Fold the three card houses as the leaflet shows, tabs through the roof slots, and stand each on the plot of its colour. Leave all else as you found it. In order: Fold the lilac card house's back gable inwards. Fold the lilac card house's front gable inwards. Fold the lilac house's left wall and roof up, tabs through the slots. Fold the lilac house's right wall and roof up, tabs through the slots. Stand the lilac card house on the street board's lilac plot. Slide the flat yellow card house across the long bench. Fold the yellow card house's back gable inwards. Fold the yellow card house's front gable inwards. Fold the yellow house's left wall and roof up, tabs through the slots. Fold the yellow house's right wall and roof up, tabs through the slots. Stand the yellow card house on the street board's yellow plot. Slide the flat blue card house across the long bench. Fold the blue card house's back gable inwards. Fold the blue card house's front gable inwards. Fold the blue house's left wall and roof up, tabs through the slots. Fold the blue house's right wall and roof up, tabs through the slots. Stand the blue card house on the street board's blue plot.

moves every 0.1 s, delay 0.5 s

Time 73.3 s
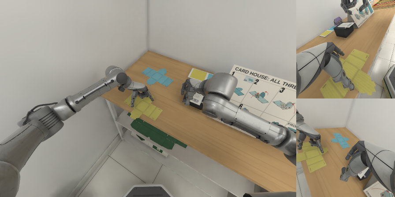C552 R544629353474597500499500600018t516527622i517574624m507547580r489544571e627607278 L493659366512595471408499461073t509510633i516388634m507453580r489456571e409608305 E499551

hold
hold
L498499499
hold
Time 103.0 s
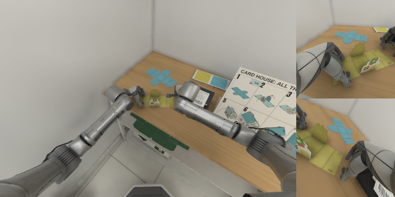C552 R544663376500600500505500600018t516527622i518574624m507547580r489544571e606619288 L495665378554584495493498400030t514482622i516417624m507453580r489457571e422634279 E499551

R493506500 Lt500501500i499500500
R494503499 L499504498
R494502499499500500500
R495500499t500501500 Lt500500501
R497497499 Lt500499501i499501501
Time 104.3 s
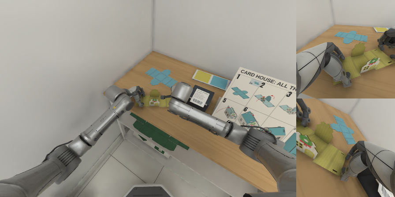C552 R541663376506600500506500600017t516527622i517574624m507547580r489544571e601620290 L495665378554584495493498400032t514483623i516417624m507453580r489457571e422634279 E499551

R488477500500500508500 L500507498t500497500
R486479500500500505500 L500508498t500497500
R483480501500500503500t500499500
R481482501i500499500 Lt501496500
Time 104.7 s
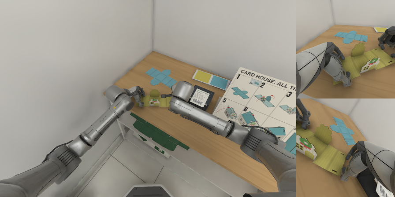C552 R540662376505600500505500600017t516527622i517575624m507547580r489544571e602619291 L495665378554584495493498400030t514482622i516417623m507453580r489457571e422634279 E499551

R478485501
R476488501
R475491501 L499507497i499502501
R477495500e484499511
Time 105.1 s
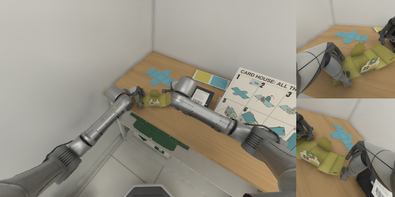C552 R535653376495600501505500600018t516528622i517575624m507547580r489544571e601618293 L495666379554584495493499400029t515481622i516418623m507453580r489457571e422634279 E499551

R483503500500500504500e491502503
R489508500501500508500 Lt500499501i499502502
R493508499501500512500
R495506500501500515500 Lt500500501
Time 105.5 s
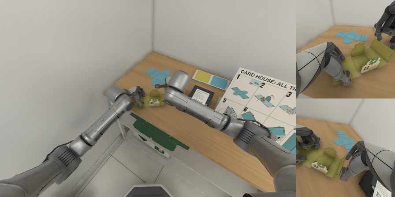C552 R525647377494600500505500600018t516527622i517574624m507547580r489544571e593618298 L495666379554584495493499400027t515479621i516418623m507453580r489457571e423634279 E499551

R497506500501500516500 Li499501501
R498507500501500516500 Lt500501500
R498506499501500517500
R499505499501500517500 Lt500502500
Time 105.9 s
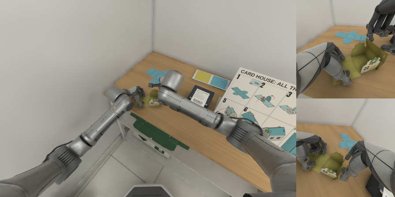C552 R518648377487599501505500600018t516527622i517574624m507547580r489544571e592620296 L495665378554584495493499400026t515478622i516418623m507453580r489457571e422634279 E499551

R500505499501500516500 Lt500502501
R500506499501500515500
R499505499501500510500 Lt500503501
Rt500501500 Li499500501
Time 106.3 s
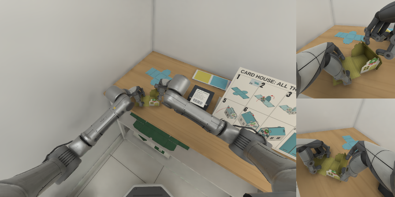C552 R516651377464593502505500600018t516527622i517574623m507547580r489544571e594625288 L495665379554584496493499400026t515478622i516418623m507453580r489457571e422634279 E499551

Ri500502502
Rt500501501 Lt499504501
R499503499499500500500 Li498499502
R502503499499500504500i499502502e505499498
